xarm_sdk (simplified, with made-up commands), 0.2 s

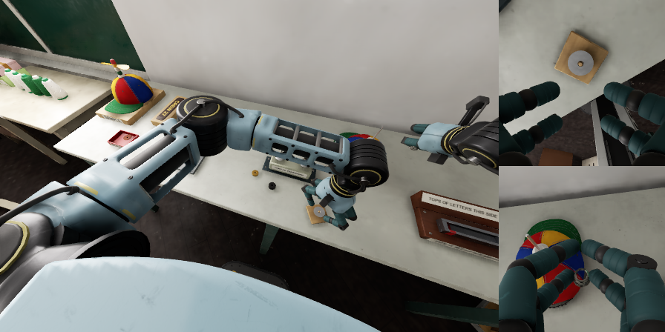R 577 -335 209, 75 -14 -65, -19 -98 0, 1, tips 19 -10 129, 19 7 128, -19 15 131, -19 -16 131. L 356 -125 78, -1 0 -100, -61 -79 0, 36, tips 19 26 110, 19 -26 110, -19 -26 111, -19 26 111. Base. Head 17 54. Camera 123 19 542, 56 17 -81, 30 -96 0
right.set_servo_cartesian([577.2, -335.2, 208.8, -179.7, -49.8, -11.2])
right.set_gripper_position(4)
right.move_thumb(18.8, -9.7, 129.4)
right.move_index(18.6, 7.1, 128.4)
right.move_middle(-18.6, 15.0, 130.6)
right.move_ring(-18.6, -15.6, 131.0)
left.set_servo_cartesian([355.5, -125.2, 77.7, 179.7, 0.3, -37.8])
left.set_gripper_position(273)
left.move_thumb(18.6, 25.9, 110.3)
left.move_index(18.6, -26.2, 110.5)
left.move_middle(-18.6, -26.4, 111.0)
left.move_ring(-18.6, 26.4, 111.0)
base.move(0.0, 0.0, 0.0)
head.move(17.2, 54.3)

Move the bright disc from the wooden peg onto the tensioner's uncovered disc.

right.set_servo_cartesian([577.1, -335.2, 208.8, -179.8, -49.9, -11.2])
right.set_gripper_position(7)
right.move_thumb(18.9, -9.6, 129.5)
right.move_index(18.6, 7.0, 128.5)
right.move_middle(-18.6, 7.0, 127.9)
right.move_ring(-18.6, -7.0, 128.2)
left.set_servo_cartesian([355.2, -125.5, 49.4, 179.6, 0.0, -37.8])
left.set_gripper_position(274)
left.move_thumb(18.6, 26.0, 110.4)
left.move_index(18.6, -26.1, 110.5)
left.move_middle(-18.6, -26.4, 111.1)
left.move_ring(-18.6, 26.4, 111.1)
base.move(0.0, 0.1, 0.0)
head.move(17.1, 54.1)
